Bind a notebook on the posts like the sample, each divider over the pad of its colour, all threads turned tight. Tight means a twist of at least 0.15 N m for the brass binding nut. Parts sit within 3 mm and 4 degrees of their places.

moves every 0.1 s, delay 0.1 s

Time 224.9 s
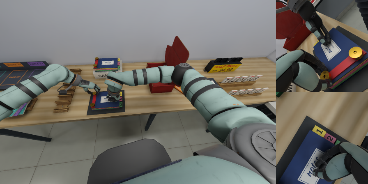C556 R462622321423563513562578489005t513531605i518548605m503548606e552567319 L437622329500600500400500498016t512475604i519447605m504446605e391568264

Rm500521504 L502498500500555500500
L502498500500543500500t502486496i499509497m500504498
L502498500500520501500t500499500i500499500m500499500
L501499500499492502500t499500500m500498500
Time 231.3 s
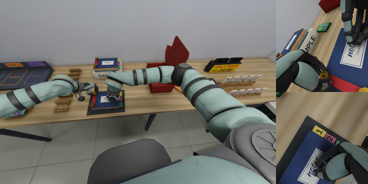C556 R462622321423562513561578489005t513531605i518548605m503547606e551567320 L437622329499600499435498424015t516473604i517445605m503445605e382560255

L499499502500549499500
L500499502500552499500
Rm500529504 L500499502500555499500
L500499502500555499500
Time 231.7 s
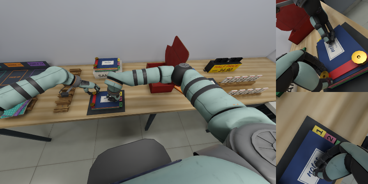C556 R462622321423562513562578489005t513531605i518548605m504547606e552567320 L437622329499600500401499483015t516474604i517446605m503445605e388565262

L501498501499555499500
Rm499529504 L502498501499554499500t498480493i500513496m501507497
L502499501500536500500t499492498i500505499m500503499
Lt500500499i500499500m500499500
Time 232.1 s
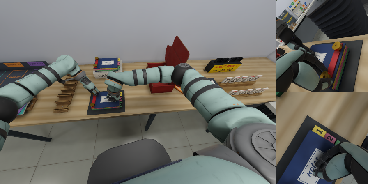C556 R462622321423563513562578489004t513531605i518548605m503547605e552567319 L437622329500600500414500551016t516475604i518446605m503446605e402565275

L502498500500485500500t500501500i499498500e490498493
R499507501 L501499500500460500500i499498500m500497500
L500499500500449500500t500500499i500497500m500497500
L500499500500446500500t500501499i500496500m500496500
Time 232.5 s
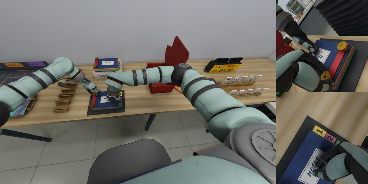C556 R462622321423562513561578489005t513531605i518548605m503548605e552567319 L437622329499600500400499496022t516478604i517443605m503443605e392565266

L500499500500445500500t500502499e471487470
L500500501500446500500i500499500
L501499501501449500500t499502501m500499500
L502499500501453499500t498502501i500499500e492488491
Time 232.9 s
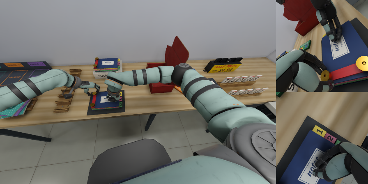C556 R461622321423562513561578489005t513531605i518548605m503548605e552567319 L437623329498600499434498425027t515480604i517441605m503440605e383558257

Rm500528505 L502499499500454499500i500499500e497509492
L501500500500449500500t498501500
L499499502501446500500
L499498503501445501500
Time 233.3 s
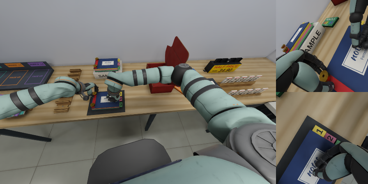C556 R461623321423562513561578489005t513531605i518548605m504548605e551568320 L438623329501600498505498400029t513482604i518440605m503440605e383563256

Rm499528505 L500498502501455501500t499495500i500504500m500505500
L500499501501478501500
Li500504500
Rm499527505 L499500500500499501500t500496500m500499500
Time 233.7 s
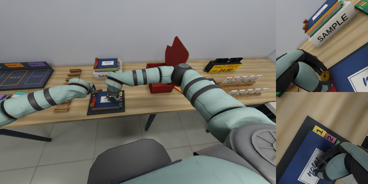C556 R461623321423562513561578489005t513531605i518548605m503548605e551568319 L437622329501600500534500406021t512477604i518443605m503444605e388567260

L499500500500510501500t500496500i500499500
L500500500499532500500t500498500i500502500m500502500
L500500500499548500500t501489497i500509498m501506499
L499500500499553500500t502480492i499516495m501509497
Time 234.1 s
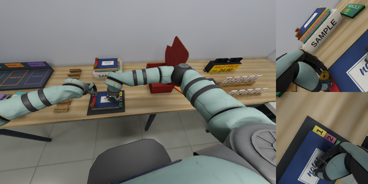C556 R461623321423562513561578489005t513531605i518548605m503548605e551568319 L438623329499600498483498402018t514475604i518444605m503444606e383564256

Rm500527505 L499500500500552499500t502476490i499517494m501509496
Rm500526505 L499499501500549499500t501476490i499517494m500511496
L498498502500547499500
L499498502500550499500
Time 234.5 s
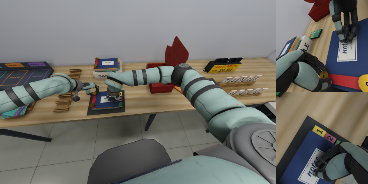C556 R461623321423562513561578489005t513531605i518548605m504548606e551568320 L437623329499600499426498432015t516474604i518446605m503445605e382559256

L500498502500553499500t498477490
L500498502500555498500
L501498502500552498500
Rm499526505 L502498502500532499500
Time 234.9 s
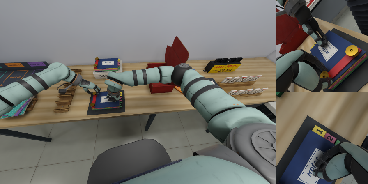C556 R462623321423562513562578489005t513531605i518548605m504548606e552568319 L437623329500600499400500506015t516474604i518447605m502446605e392565267

L502497501500511500500
hold
Rm499525505 L502498501
L502498501500504500500t497476490i499514495
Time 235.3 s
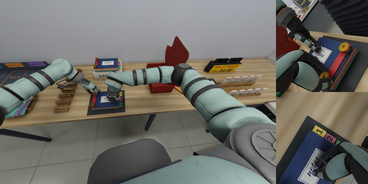C556 R462623321423562513562578489005t513531605i518548605m503548606e552567319 L437623329500600499401500515015t516474604i518447605m502446605e394565268

L502498501500523500500
L502498502500540499500
L503498502500530499500
L503498501500511500500t496476490i500514495
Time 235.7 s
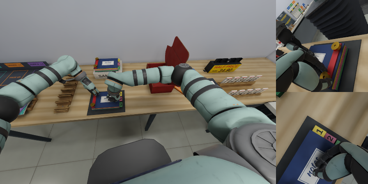C556 R462623321423562513562578489005t513531605i518548605m503547606e552567319 L437623329500600500415500552015t515474604i517447605m502446605e403565275

hold
L503498501500501500500
hold
Rm499525505 Lt497481493i499510496m501507497
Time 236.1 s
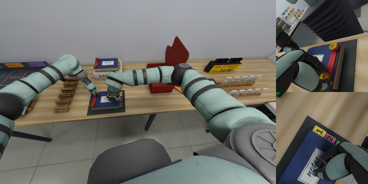C556 R462623321423563513562578489005t513531605i518548605m503548606e552567319 L437623329500600500416500554015t514475604i518448605m502446605e403565276

Lt499494498i500503499m500502499
L503498502500496500500t500501500i500499500m500499500
L502499502500477500500i500499500e484499488
L502499501500457500500t500501500i500498500m500498500
Rm499525505 L500499500500448499500t499501500i500498500m500497500
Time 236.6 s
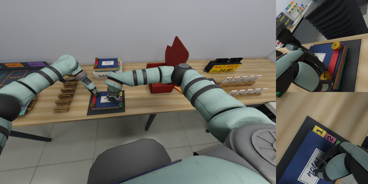C556 R461623321423562513561578489004t513531605i518548605m503547606e551568319 L437623329499600500405499532020t514478605i518445605m502445605e396565270

L500499500500446499500t500504500i500495500m500495500
R500507500m500525505 L500499500500445500500i499494500e472487471
L500499500501445500500t499503500i499496500m501498500
L500499500501450500500i499499500m501499500
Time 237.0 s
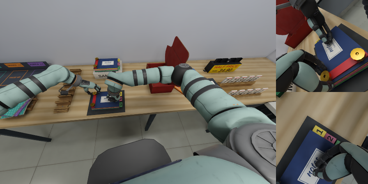C556 R462623321423562513561578489004t513531605i518548605m504547605e552567319 L437623329498600499413498451028t513481605i518440605m502440605e384559257

L501499500501454499500
Rm499525505 L502499500500453499500e498510494
L501499500500449500500
L499499502501445501500
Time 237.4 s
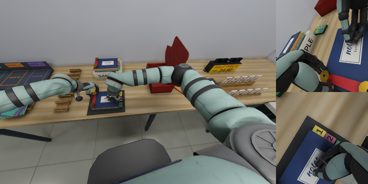C556 R462623321423562513561578489004t513531605i518548605m504547605e552568319 L437623329500600498468498405029t513482605i517440605m503440605e382561255

L500498503502445501500t500499500m500501500
L500498501501460501500t500494500i500504500m500505500
L500498501501482501500
Lt500495500i500504500m500505500
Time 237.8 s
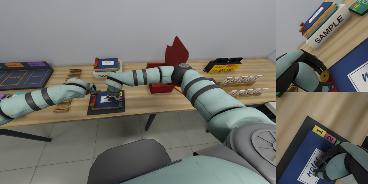C556 R461623321423562513561578489004t513531605i518548605m503547605e551567319 L437622329500600500533500406025t513479605i517442605m503442605e388566261

Lt500495500i500504500m500505500
L500500500499514500500t500501500i500499500m500505500
L500500500499536500500t500498500i500501500m500501500
L500500499499550500500t501488496i500507498m500503498
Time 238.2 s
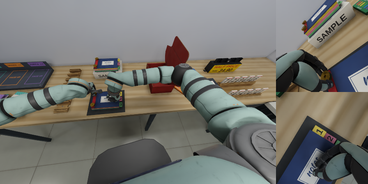C556 R462623321423562513561578489004t513531605i518548605m504547605e551568319 L437623330500600499509499400020t513478605i517443605m503446606e385564258

L500500499499553499500t502478492i500514496m501506497
L500500499500550499500t502474489i499517494m501509496
L500499500501547499500t502476490
R500508500 L500499501500547499500i499517494m501511496
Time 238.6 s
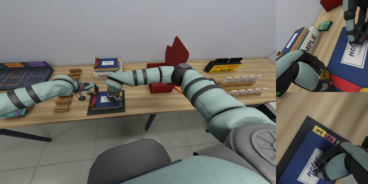C556 R462623321423562513561578489004t513531605i518548605m504547605e552567319 L437623329499600499445499417016t513474604i518444605m503445605e382558255

L500499501500550500500
L501499501500553499500
Rm498526505 L502499500500555499500
L502498499500555500500
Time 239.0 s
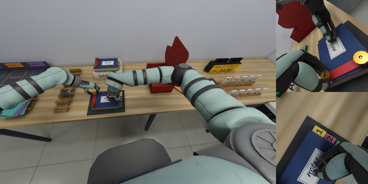C556 R462623321423562513561578489004t513531605i518548605m504546605e552568319 L437623330500600499402500478016t514475604i518445605m504446605e390564264

L501498499500555500500
L501498499500550500500t500482494i499511497m500506498
Rm499527504 L501498499500530501500t500494498i500503499m500502499
L501498499499505501500t500501500i500499500m500499500
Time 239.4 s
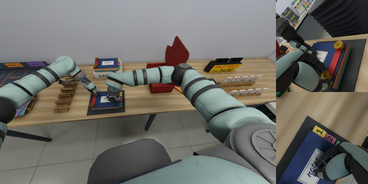C556 R462623321423562513561578489004t513531605i518548605m503546605e552567319 L437623329501600500414501550017t514476604i518445605m504447605e403565275

L501499499499477501500i500498500m500498500e484498488
R499507500m499528505 L500499499500456502500t500501500i500498500m500497500
L499499499500448501500i500497500m500497500
L500500499500446500500t501503500i500496500m500495500
